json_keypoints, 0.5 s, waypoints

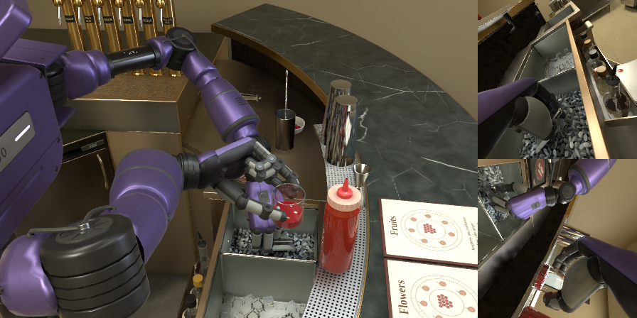R 750 149 1170, 91 -23 -36, 24 97 0, 74, tips 27 29 218, 42 129 220, 11 129 219, -18 75 98, -39 73 89. L 654 369 765, -3 6 -100, -39 92 7, 0, tips 27 -73 215, 41 -93 218, 11 -93 217, -17 -75 98, -39 -74 89. Camera 790 -718 1926, -14 80 -59, 99 15 -3
{"right": {"points": [641.0, 175.6, 1212.6, 738.5, 103.1, 1169.6, 761.0, 194.1, 1169.6], "thumb": [26.9, 29.1, 217.6], "index": [42.2, 129.2, 219.5], "middle": [11.4, 128.9, 219.0], "ring": [-17.9, 74.9, 98.1], "little": [-38.7, 73.0, 89.2]}, "left": {"points": [658.7, 360.9, 884.8, 650.6, 377.7, 765.9, 658.3, 359.3, 764.4], "thumb": [26.7, -73.0, 214.7], "index": [40.7, -92.5, 217.6], "middle": [10.8, -92.7, 217.4], "ring": [-17.4, -75.0, 98.1], "little": [-38.6, -73.7, 89.3]}}

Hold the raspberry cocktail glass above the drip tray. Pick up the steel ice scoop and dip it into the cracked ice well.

{"right": {"points": [640.8, 175.5, 1213.1, 740.0, 110.2, 1170.2, 759.1, 186.8, 1170.2], "thumb": [29.6, 60.1, 211.7], "index": [40.4, 114.3, 216.5], "middle": [10.4, 114.0, 215.0], "ring": [-18.4, 75.5, 97.7], "little": [-37.6, 72.4, 89.8]}, "left": {"points": [658.6, 361.2, 884.8, 650.5, 378.3, 765.9, 658.4, 359.4, 764.4], "thumb": [27.4, -74.6, 214.6], "index": [40.5, -91.6, 217.3], "middle": [10.7, -92.6, 216.6], "ring": [-18.1, -75.0, 98.2], "little": [-37.8, -73.7, 89.5]}}
